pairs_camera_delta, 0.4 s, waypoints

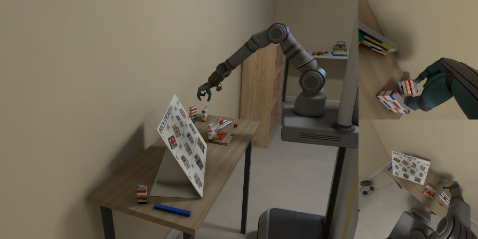R 140 -112 1670, 9 77 64, -95 -12 28, 19, tips 12 17 104, 13 62 105, 5 36 62. Base. Camera 654, -3 -93 -37

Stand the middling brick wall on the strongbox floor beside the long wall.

position x=-2 y=+26 z=+35 rotation rx=+22.1 ry=+0.1 rz=-9.1 grip=-1 thumb thumb_x=+0 thumb_y=+0 thumb_z=+0 index index_x=+0 index_y=+0 index_z=-1 middle middle_x=+1 middle_y=+0 middle_z=-1 | base forward=+0 left=+0 turn_left=+0.0
